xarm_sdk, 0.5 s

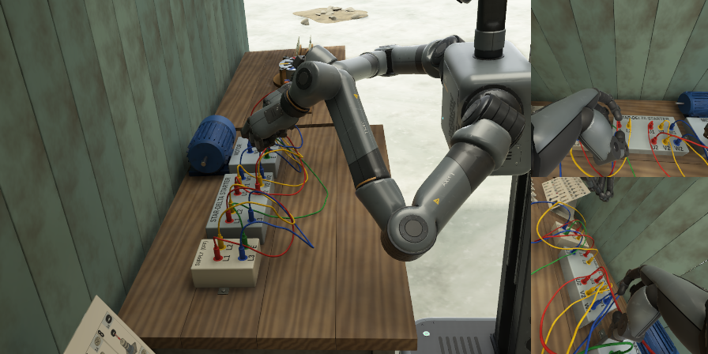R 566 -99 175, 27 5 -96, 77 59 24, 16, tips 18 23 108, 26 69 109, 6 43 72, -13 41 65. L 556 147 264, 12 -54 -84, -93 -35 9, 8, tips 17 -29 107, 25 -64 109, 6 -44 75, -13 -40 67. Base. Camera 361 1353 814, 15 -87 -47, -99 -12 -10
right.set_servo_cartesian([566.4, -98.8, 174.8, 165.7, 6.8, 126.1])
right.set_gripper_position(143)
right.move_thumb(17.6, 23.4, 108.2)
right.move_index(26.0, 69.0, 108.8)
right.move_middle(5.6, 43.1, 72.3)
right.move_ring(-13.2, 40.7, 64.7)
left.set_servo_cartesian([556.2, 146.8, 263.9, 173.6, -32.8, -65.8])
left.set_gripper_position(71)
left.move_thumb(17.3, -29.1, 107.4)
left.move_index(25.5, -63.6, 109.0)
left.move_middle(5.6, -43.7, 74.8)
left.move_ring(-13.1, -40.2, 66.6)
base.move(0.0, 0.0, 0.0)

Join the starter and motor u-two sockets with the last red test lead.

right.set_servo_cartesian([565.0, -99.6, 181.8, 165.8, 6.8, 126.0])
right.set_gripper_position(179)
right.move_thumb(17.7, 21.2, 107.4)
right.move_index(26.5, 70.9, 108.4)
right.move_middle(5.6, 43.3, 74.5)
right.move_ring(-13.3, 40.8, 66.4)
left.set_servo_cartesian([556.1, 146.9, 263.9, 173.5, -32.7, -65.9])
left.set_gripper_position(73)
left.move_thumb(17.2, -29.0, 107.3)
left.move_index(25.6, -64.4, 109.1)
left.move_middle(5.6, -43.7, 74.9)
left.move_ring(-13.2, -40.1, 66.6)
